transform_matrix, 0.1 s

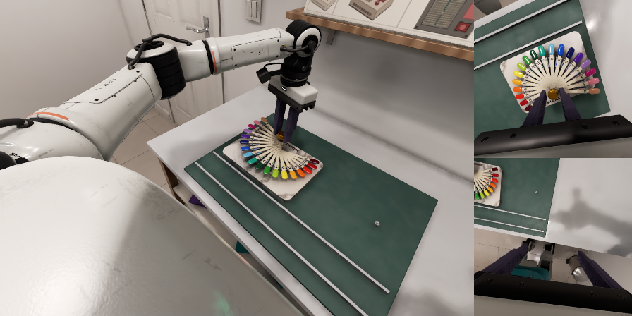R 326 -152 301, 0 0 -100, 0 -100 0, 128. L 576 291 98, 0 0 -100, 28 96 0, 34. Base. Camera 128 55 502, 50 48 -72, 69 -73 0
right matrix: 1.000 0.000 0.000 0.326 0.000 -1.000 0.000 -0.152 0.000 0.000 -1.000 0.301; gripper: 0.128
left matrix: -0.959 0.282 0.001 0.576 0.282 0.959 0.001 0.291 0.000 0.002 -1.000 0.098; gripper: 0.034
base: 0.000 0.000 0.000

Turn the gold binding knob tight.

left matrix: -0.987 0.163 0.001 0.576 0.163 0.987 0.002 0.291 0.000 0.002 -1.000 0.097
